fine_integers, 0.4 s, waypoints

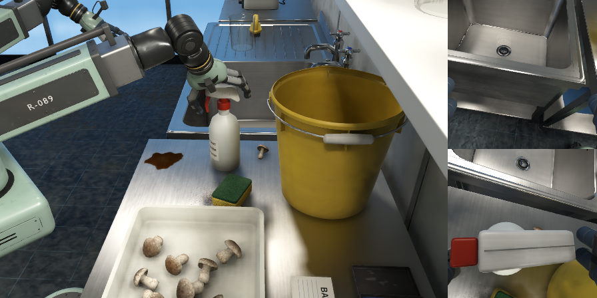R 599 -273 1094, 54 20 -82, 76 -53 37, 106, tips 0 -62 145, 12 61 147, -12 61 147. L 611 236 1103, 55 -51 -66, -63 -77 7, 126, tips 0 75 145, 12 -74 147, -12 -74 147. Camera 22 -968 1535, 54 65 -54, 76 -65 -3
59934,-27252,109376,25044,14662,8991,10581,0,-6219,14546,1151,6072,14658,-1151,6071,14658,61095,23599,110342,24511,-8279,10698,12610,0,7516,14543,1152,-7410,14652,-1151,-7410,14652

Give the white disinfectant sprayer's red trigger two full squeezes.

59924,-27255,109394,25088,14543,8977,7800,0,-4819,14546,1152,4616,14666,-1152,4615,14666,61056,23562,110340,24511,-8279,10698,12610,0,7516,14543,1152,-7410,14652,-1151,-7410,14652
